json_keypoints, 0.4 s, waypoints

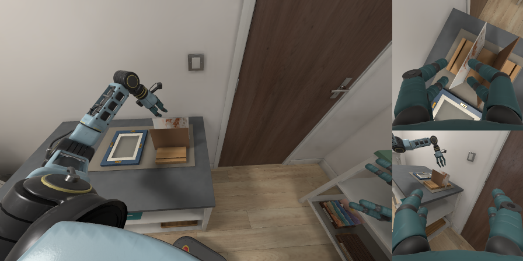R 444 -305 297, 35 93 -7, 91 -32 25, 112, tips 19 -66 131, 19 66 131, -19 66 131, -19 -66 131. L 547 444 220, 46 -15 -87, -53 -84 -14, 33, tips 19 25 131, 19 -25 131, -19 -25 131, -19 25 131. Base. Head 26 46. Camera 125 35 642, 62 30 -72, 44 -90 0
{"right": {"points": [402.7, -417.4, 305.8, 384.3, -284.1, 280.5, 504.5, -326.2, 314.0], "thumb": [18.6, -65.8, 131.2], "index": [18.6, 65.7, 131.2], "middle": [-18.6, 65.7, 131.2], "ring": [-18.6, -65.7, 131.2]}, "left": {"points": [491.0, 461.5, 325.1, 532.5, 421.7, 216.5, 560.6, 466.3, 223.9], "thumb": [18.6, 24.6, 131.3], "index": [18.6, -24.9, 130.9], "middle": [-18.6, -24.8, 131.3], "ring": [-18.6, 25.3, 131.3]}, "base": [0.0, 0.0, 0.000], "head": [0.452, 0.801]}

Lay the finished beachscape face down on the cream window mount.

{"right": {"points": [402.8, -417.3, 305.8, 384.3, -284.0, 280.4, 504.5, -326.1, 314.1]}, "left": {"points": [531.9, 447.9, 296.3, 563.1, 385.0, 195.5, 605.8, 415.4, 203.7], "thumb": [18.6, 24.6, 131.4], "index": [18.6, -24.8, 131.5], "middle": [-18.6, -24.8, 131.5], "ring": [-18.6, 24.7, 131.7]}}
